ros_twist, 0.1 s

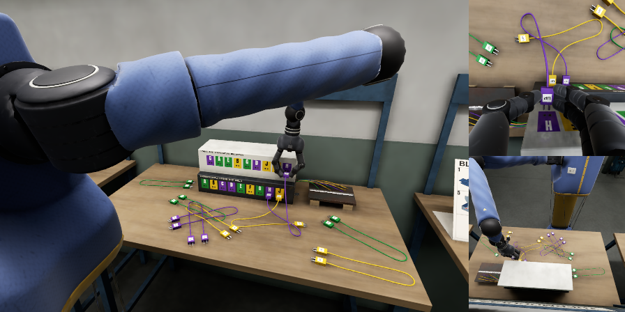R 810 -481 171, 1 6 -100, 2 100 6, 19, tips 0 -21 176, 15 21 178, -15 21 177. Base. Camera -222 -563 667, 88 27 -38, 29 -96 -2

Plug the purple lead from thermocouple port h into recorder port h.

twist: {linear: {x: 0.002, y: -0.002, z: -0.004}, angular: {x: 0.00, y: 0.00, z: 0.00}}
gripper: {position: 0.004}
thumb: {thumb_x: 0.000, thumb_y: -0.019, thumb_z: 0.015}
index: {index_x: 0.000, index_y: 0.015, index_z: 0.010}
middle: {middle_x: 0.000, middle_y: 0.015, middle_z: 0.010}
cmd_vel: {linear: {x: -0.001, y: -0.001}, angular: {z: -0.01}}
